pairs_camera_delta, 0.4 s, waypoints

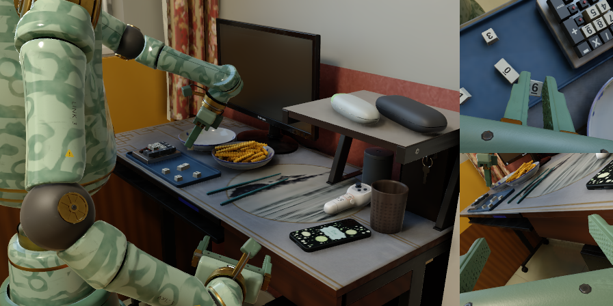R 12 189 1018, 14 -25 96, 95 30 -5, 110. L -114 -32 1547, -51 79 34, 9 -35 93, 15. Base. Camera 579, -1 -94 -35

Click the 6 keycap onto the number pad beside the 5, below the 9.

R: position x=+0 y=+0 z=+0 | L: position x=-20 y=-3 z=+11 rotation rx=+0.0 ry=+24.4 rz=+9.4 grip=-15 | base forward=+0 left=+0 turn_left=+0.0
